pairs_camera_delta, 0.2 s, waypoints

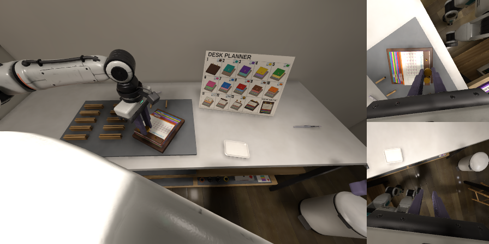R 406 154 274, 0 62 78, 91 32 -25, 30. L -150 26 510, 0 62 78, -37 73 -58, 25. Base. Head 24 52. Camera 1342, 0 -62 -78

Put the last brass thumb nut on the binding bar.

R: position x=+0 y=+0 z=+0 | L: position x=-6 y=+5 z=+5 rotation rx=+0.3 ry=-3.1 rz=-3.5 grip=-25 | base forward=+0 left=+0 turn_left=+0.0
